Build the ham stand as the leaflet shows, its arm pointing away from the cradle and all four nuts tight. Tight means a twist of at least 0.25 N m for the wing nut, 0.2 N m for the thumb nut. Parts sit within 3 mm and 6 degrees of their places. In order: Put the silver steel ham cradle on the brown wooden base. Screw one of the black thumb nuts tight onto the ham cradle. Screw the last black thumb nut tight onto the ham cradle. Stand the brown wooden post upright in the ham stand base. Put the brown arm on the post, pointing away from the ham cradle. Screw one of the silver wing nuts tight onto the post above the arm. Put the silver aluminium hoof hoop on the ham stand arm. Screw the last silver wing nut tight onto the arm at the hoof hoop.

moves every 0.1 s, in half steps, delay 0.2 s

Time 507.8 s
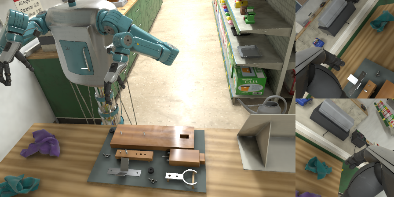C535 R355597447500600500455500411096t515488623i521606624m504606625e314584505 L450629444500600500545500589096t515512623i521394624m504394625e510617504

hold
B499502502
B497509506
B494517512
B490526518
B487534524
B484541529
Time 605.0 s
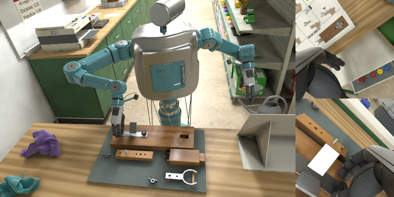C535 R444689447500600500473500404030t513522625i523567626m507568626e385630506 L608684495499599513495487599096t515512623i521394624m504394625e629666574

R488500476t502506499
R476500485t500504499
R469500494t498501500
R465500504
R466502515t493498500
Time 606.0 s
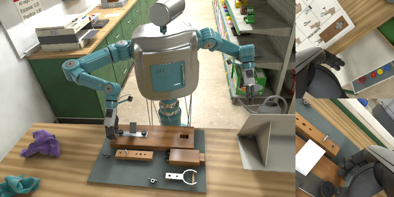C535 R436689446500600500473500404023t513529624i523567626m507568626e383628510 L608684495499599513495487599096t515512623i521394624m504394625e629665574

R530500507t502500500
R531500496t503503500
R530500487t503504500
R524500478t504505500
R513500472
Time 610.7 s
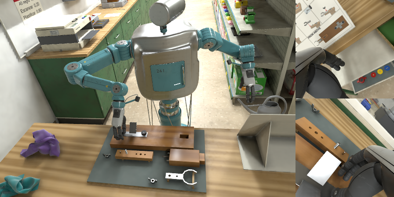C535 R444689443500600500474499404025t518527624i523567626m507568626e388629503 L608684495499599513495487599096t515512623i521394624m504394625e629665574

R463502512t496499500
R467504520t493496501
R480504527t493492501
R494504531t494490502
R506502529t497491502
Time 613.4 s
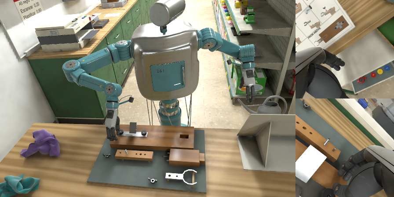C535 R437688443500600500473499404019t516533623i523567626m507568626e383628509 L608684495499599513495487599096t515512623i521394624m504394625e629665574

R521500516t503501500
R529500504t505504500i500501500
R527500500500472500500t505503500i500503500m499502500
R515500504500434500500
R502500507500412500500
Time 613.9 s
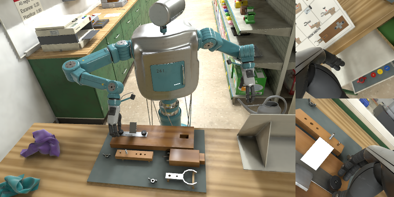C535 R440689449500600500473500404029t513523625i523567626m507568626e383629509 L608684495499599513495487599096t515512623i521394624m504394625e629665574

R499500504500408500500
R499500502500412500500
R500500500501416498500e492484514
R500498500500420497500t500506500i500495500m500495500
R500496497498420499500t500507500i500489500m500490500
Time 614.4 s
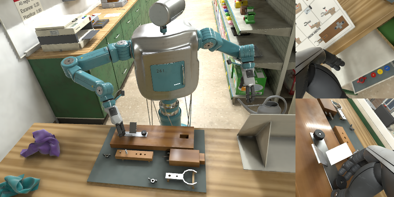C535 R442689450499600501543501410031t515524625i523570626m506569626e378628519 L608684495499599513495487599096t515512623i521394624m504394625e629665574

R500498500498422499500t500507500i500491500m500494500
R500500500500446497500t500502499i500496499m500494499
R502500501501476498500t500511497i499495498m500496498
Rt501522493i498490497m500491496
R500500503t502531488i498485495m500487494
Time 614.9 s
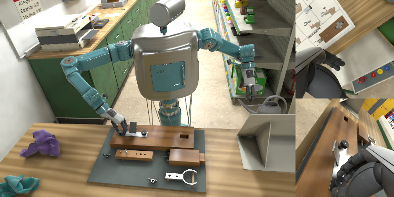C535 R442689450501600500589499455020t516528625i524563626m506563626e379627516 L608684495499599513495487599096t515512623i521394624m504394625e629666574

Rt502531487m500487493
R502500501500512500500t502531487i498484494m500486493
R502502504500542503500t501530488
R502502504500566503500
R502502504500576500500
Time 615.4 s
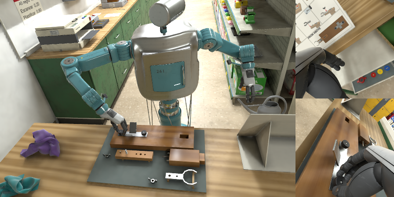C535 R442689450500600500587500451016t516530624i525562626m507562625e379627516 L608684495499599513495487599096t515512623i521394624m504394625e629666574

R502500501498580499500t507529488i496487495
R500500500500584500500
R501500498498584499500t511527490m498483493
R500500497498556499500
R498498499498524499500t512528490
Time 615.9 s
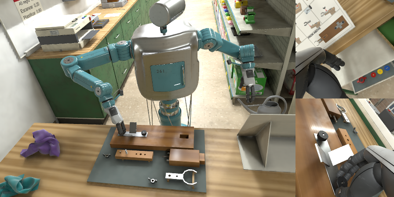C535 R442689450499600501535501406016t510531624i524561625m507564626e378627519 L608684495499599513495487599096t515512623i521394624m504394625e629666574

hold
R498500499t513528489
hold
R498500499500490500500t508516496i498493498m499491497
R496500499502470501500t500502500i500499500m500499500
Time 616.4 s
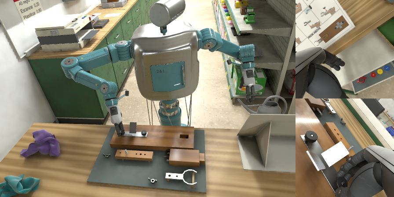C535 R442689450500600500518500402016t510531624i524561625m506564626e379628517 L608684495499599513495487599096t515512623i521394624m504394625e629666574

R496500499502454501500t499499500i500501500m500501500
R497502500500448500500t499499500i500501500m500502500
R497500500498450499500t499499499i500501499m500502499
R498496499498460499500t499498500i500502500m500503500e500492503
R501486498500474500500t501493500i499506500m500507500
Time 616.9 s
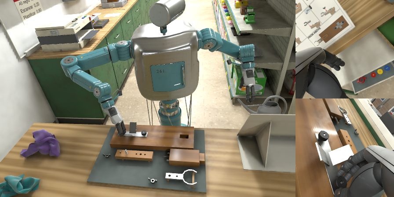C535 R442689450500600500550500413021t510528625i525564626m506566626e378627520 L608684495499599513495487599096t515512623i521394624m504394625e629666574

R502466501500488500500t503494500i499507500m500505500
R505446496500500500500t505503500i499499500m500497500
R516428489500508500500t505513498i499493499m500493499
R534430475500518500500t503503500i500498500m500498500
R556452459500528500500t501503500i500496500m500496500e532476434
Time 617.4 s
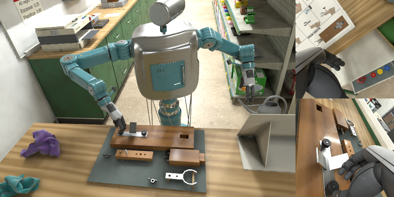C535 R442680449500600500562500421028t513525624i524568626m506569626e378625521 L608684495499599513495487599096t515512623i521394624m504394625e629665575

R572476447500534500500t501505499i500497499m500496499
R578494443500536500500t500499500i500499500m500499500
R579504442500536500500t500503499i500498499m500498499
R579510442499536502500t501510497i499494499m500494498
R579510442499536502500t500499500i500501500m501500500
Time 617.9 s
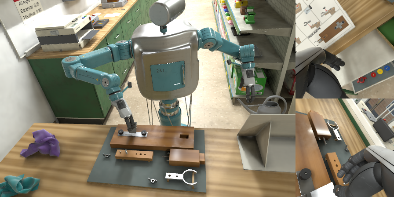C535 R459672438500600501538500408016t516532624i523563625m506564625e387620504 L608684495499599513495487599096t515512623i521394624m504394625e629665574

R579510442498536499500t500505499i500498500m500497500e590496427
R579510442498536499500t499493502i501503501m500503501
R578512443497536500500m500501501
R576520445499534502500m500502501
R571528448500534500500
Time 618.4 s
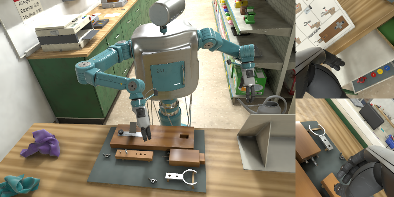C535 R480674422500600501506501400012t516534623i524561625m506562625e410619482 L608684495499599513495487599096t515512623i521394624m504394625e629665574

R556538459498528499500
R530546477497516500500
R509542492
R501524498500502500500
Re500496500
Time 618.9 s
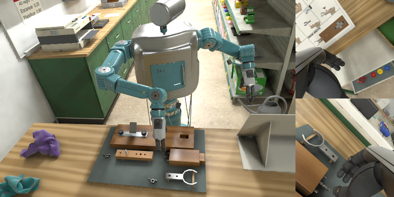C535 R494683412499600500483500401017t515531624i524562625m506563625e434625473 L608684495499599513495487599096t515512623i521394624m504394625e629665574

hold
hold
R498514499
R498528499
R500536500
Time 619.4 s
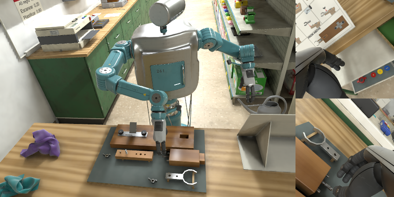C535 R494685412500600500483500401017t515531624i524562625m506563625e435625473 L608684495499599513495487599096t515512623i521394624m504394625e629666574

R500536500
R500534500498500499500
R500528500
R500518500
R500506500
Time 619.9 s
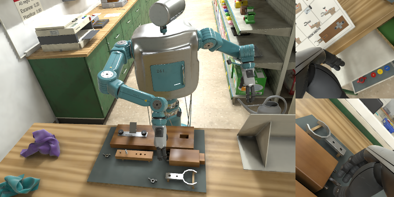C535 R494694412500600500483500401017t515531624i524562625m506563625e436630473 L608684495499599513495487599096t515512623i521394624m504394625e629666574

hold
Rt500502500i500498500m500497500
Rt500504500i500496500m500495500
Ri500496500m500495500
Rt500504500i500496500m500495500
Rt500503500i500495500m500495500
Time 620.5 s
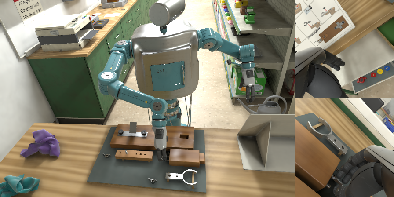C535 R494696412500600500483500401011t515533624i524560625m506559625e436632473 L608684495499599513495487599096t515512623i521394624m504394625e629666574

Rt500503500i500495500m500497500
Rt500504500i500495500m500500499
Rt500504499i499498499m500497498
Rt501513495i498494497m499492496
Rt502517493i498492496m499491496
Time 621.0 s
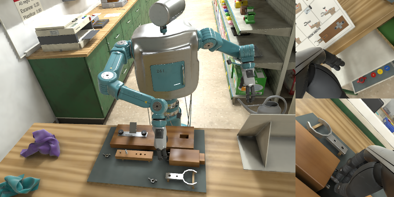C535 R494696412500600500483500402004t515536625i525556626m506556625e436632473 L608684495499599513495487599096t515512623i521394624m504394625e629666574

hold
R499500494t502516494i498491497m500493497
R498500486m500493497
R498502483t501517493i497490496
R498502486
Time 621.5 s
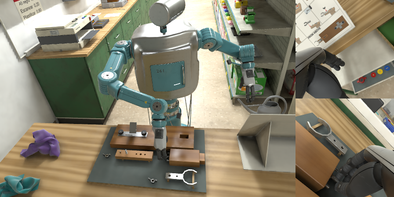C535 R493696411500600500483500402000t516538624i524555625m506553624e436632473 L608684495499599513495487599096t515512623i521394624m504394625e629666574

R497502490t501519492m499492497
Rt502522491i498490496m499491496
Rt502523490i498489496
Rt502523490i498489495
Rt502523490i497485494m500497499
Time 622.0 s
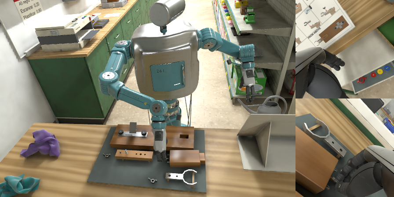C535 R493696409500600500483500401000t516539623i523555625m506549623e437632473 L608684495499599513495487599096t515512623i521394624m504394625e629666574

R499504494500498500500t501520491i497485494m500495497
R498504489500494500500t500515494i498487495m500497498
R500504487502490501500t500509497i499490496m500499500
R500506487502490501500t499505499i499493498m500501501
R498506489500492500500t498501500i499496498m500503502
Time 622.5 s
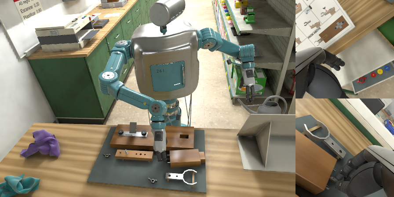C535 R493695408500600500485500401000t516542623i524554625m506546622e437632473 L608684496499599513495487599096t515512623i521394624m504394625e629666574

hold
Rt499504498i500498499
hold
Ri500500501
Rt499505499
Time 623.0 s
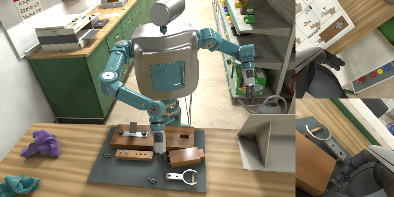C535 R493695406500600500490500401000t515539624i523552624m506547623e437632473 L608684496499599513495487599096t515512623i521394624m504394625e629666574

R497504498
R494504498
R487504498
R481504496i500498499e489494502
R476504495
R476504495
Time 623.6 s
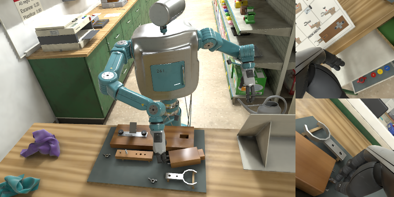C535 R492695406500600500490500400000t515539624i524553626m506549623e436632473 L609684496499599513495487599096t515512623i521394624m504394625e629666574

R480502497t501504499i499498499m500499500
R484498498t501505498i499497499
R500500500t501506498m500498499
Rt500507498i499497499m500497499
Rt501507498i499496499
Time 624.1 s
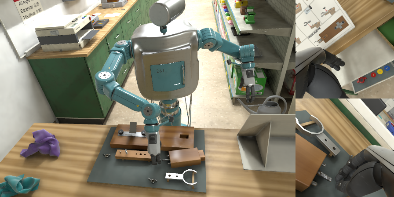C535 R486695405500600500490500401000t516542623i523552625m506549624e432631474 L608684495499599513495487599096t515512623i521394624m504394625e629665574

Rt501508497i499496498m500497498
Rt501510496i499494498m500496498
Rt501511496m500495498
R503486500500500497500t501511496i499494498
R504466501499498494500t501512495i498493497m499494497
R510458503500496487500t501514495m499494497
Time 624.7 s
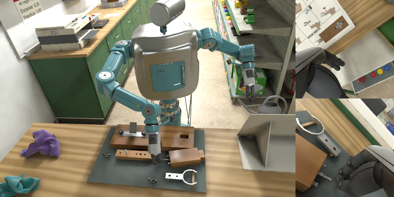C535 R487696405500600500490500401000t516543623i524551625m506549624e433631474 L608684495499599513495487599096t515512623i521394624m504394625e629665574

R518464503498494476500t501515494i498492497
R528474503500492467500t500507497i499499499m500501499
R530480503499490464500t499484502i502517502m501517502
R532482504498490466500t499466502i501532502m502538502
R534484505498490466500t499459502i500532501m500536502e480510507
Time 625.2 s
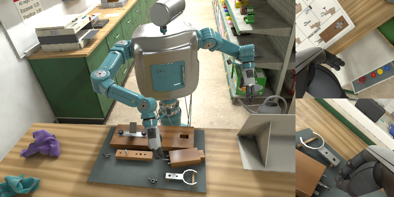C535 R492687406516599500494501400000t516544623i524551625m506548624e427630475 L608684495499599513495487599096t515512623i521394624m504394625e629665574

R535486504499490464500
R535490504501490466500t500485499i499514498m498512499
R530500503503492470500t500495499m499506499
R524512501501494476500
R516514502501496486500
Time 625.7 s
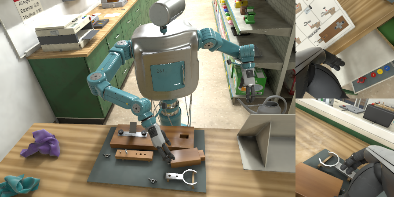C535 R502683407546589502504500400069t515503625i524586626m507588626e422634477 L608684495499599513495487599096t515512623i521394624m504394625e629666574

R507508500
R503500500500500497500
R500500500
hold
R500506500i500499500
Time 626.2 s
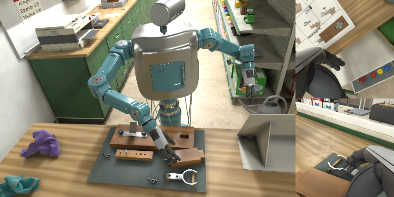C535 R506684407556583504507500400074t515502625i524592625m506592625e423638478 L608684495499599513495487599096t515512623i521394624m504394625e629665574

R499518502t500501500m500499500
R499530502
R497538500
R500538500
R500532500
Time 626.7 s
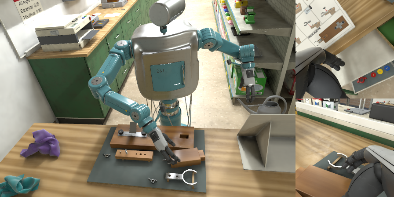C535 R506687407556582504507500400073t515502625i524591625m506591625e423640478 L608684495499599513495487599096t515512623i521394624m504394625e629665574

R500522500
R500512500
hold
hold
Rt500503500i500495500m500496500
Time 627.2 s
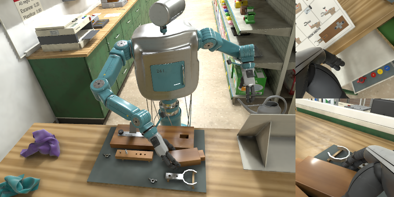C535 R506695407556582504507500400073t515503625i524591625m506591625e424644479 L608684495499599513495487599096t515512623i521394624m504394625e629665574

Rt500509500i500490500m500491500
Rt500501500i500499500m500499500
Rt500510500i499496500m500496499
Rt501524498i499490500m500490498
Rt502536494i499482499m500483497
hold
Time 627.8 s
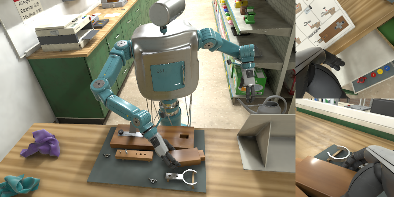C535 R506695407556582504507500400064t515507625i524587625m506587625e424644479 L608684495499599513495487599096t515512623i521394624m504394625e629665574

Rt503536493i499480498m500481497
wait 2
Rm499481496
hold
R500492500
R500480500
R500470500e494480498
R500466500e492476497
R498462499
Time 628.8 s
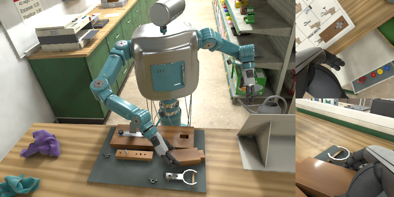C535 R506693407556583504507500400061t515509625i524585625m506585625e423643479 L608684495499599513495487599096t515512623i521394624m504394625e629666574

R500464500
R500474500
hold
R500498500
R500498500
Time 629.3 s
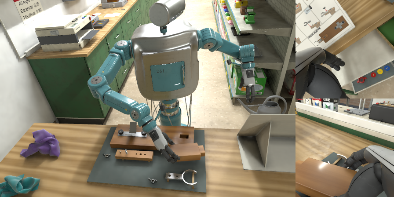C535 R506685407556583504507500400061t515509625i524585625m506585625e422638478 L608684495499599513495487599096t515512623i521394624m504394625e629666574

hold
R500490500
R500470500
R502450501499498502500
R505442506499488512500
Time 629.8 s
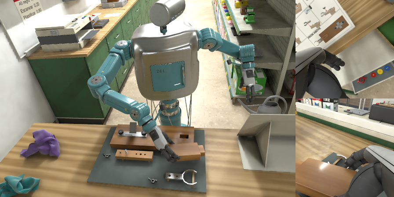C535 R506684407556583504507500400061t515509625i524585625m506585625e422638478 L608684495499599513495487599096t515512623i521394624m504394625e629666574

R510444510498476523500
R516452515498466533500
R518460519496460539500
R519466522490456540500
R520468523486456539500e539454492
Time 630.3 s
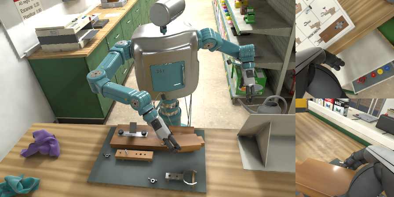C535 R507671409542590510522501402061t515509625i524585625m506585625e425629476 L608684495499599513495487599096t515512623i521394624m504394625e629666574

R522472527483458540500
R524474531481458538500
R523476532480458537500
R520476533476458535500
R521480536473458532500
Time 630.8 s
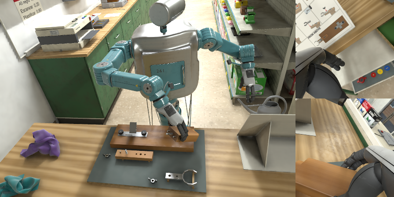C535 R511664416502600506557503418061t515509625i524585625m506585625e435618473 L608684495499599513495487599096t515512623i521394624m504394625e629665574

R522482537471458528500
R522482537470458527500
R521484538468458526500e501472506
R520486540466458522500e494468508
R517488540464458518500e492474507
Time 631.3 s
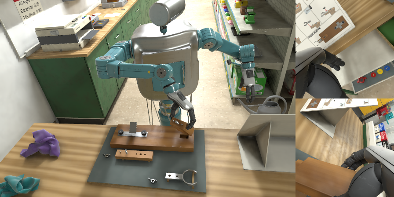C535 R516659424477594476583506444061t516509625i524585625m506585625e439610474 L608684495499599513495487599096t515512623i521394624m504394625e629665574

R517492540462458517500e486488505
R515502536465462514500e486500502
R512516527474472508500e490506500
R507526518486484505500
R504520508
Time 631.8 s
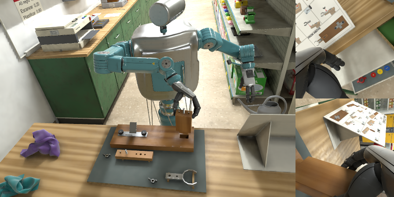C535 R521656433478575438597509477061t516509625i524585625m506585625e437606475 L608684495499599513495487599096t515512623i521394624m504394625e629666574

R500506503499498502500
hold
R500498500
hold
R499502502498498499500
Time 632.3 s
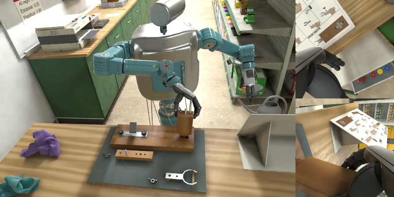C535 R522659435481570431598510483061t516508625i524585625m506585625e436607475 L608684495499599513495487599096t515512623i521394624m504394625e629666574

R496508502496496499500
R496510502
R498508499
R500506500499500502500
R501504498
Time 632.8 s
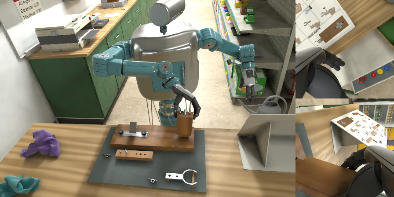C535 R521661435483569430598509485061t516508625i524585625m506585625e435609475 L608684495499599513495487599096t515512623i521394624m504394625e629666574

R504502498
R505502496498500499500
R504502501497500498500t501536492m500482497
R500502507492500497500
R496502512490500497500
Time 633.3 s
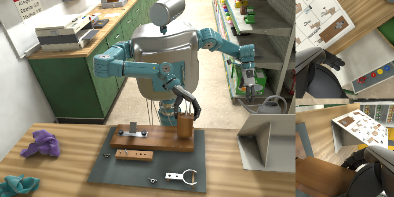C535 R522662434483568429598509485061t516508625i524585625m506585625e436610474 L608684495499599513495487599096t515512623i521394624m504394625e629666574

R495502514489500494500
R494502511489500494500t501534494i498482498m499483497
R494502511491500496500t502533494i498483498
R496502512492500497500t502532494m499484497
R496504512492500497500t502530495i498484498m499485497
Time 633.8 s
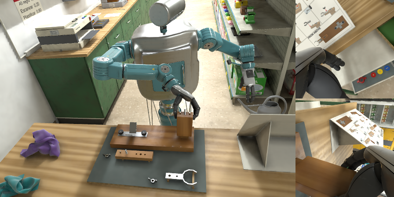C535 R521663436485563424599504484061t515509624i525585625m507585625e434613474 L608684495499599513495487599096t515512623i521394624m504394625e629666574

R496506509492500497500
R497508508t501529496i499485499
R498508506
R498508503
R499510502t502531495i499484499
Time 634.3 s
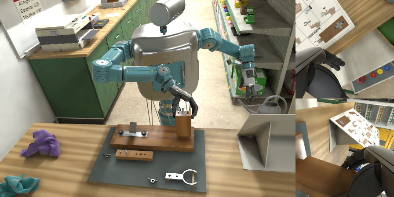C535 R520664439487558420599501484062t515508624i524585625m506585625e433616474 L608684495499599513495487599096t515512623i521394624m504394625e629666574

R499510502t502534494i499483498m500484497
R500510500t502536493i498482498m500483497
R500510500t501537493i498481498
R500508500t501536493
R499504502i499482498e500496500
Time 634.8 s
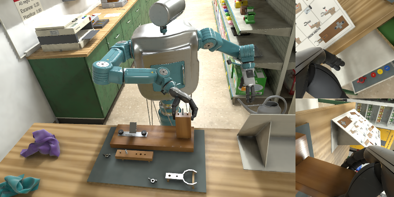C535 R520666439487558420599500484062t516508624i524585625m507585625e433618474 L608684495499599513495487599096t515512623i521394624m504394625e629666574

R499502502m499483497e504494501
Rt501535493
hold
hold
Rt501523497i499488499m500489498
